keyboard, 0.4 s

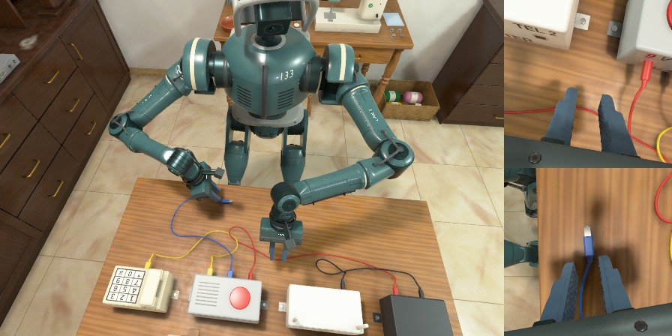R -138 822 445, 36 93 3, 10 0 -100, 24. L 58 799 230, -5 90 -43, -99 0 12, 24. Base. Camera 888, -2 83 56, 100 2 0

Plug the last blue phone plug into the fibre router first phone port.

R> d4 f2 s1 L> d1
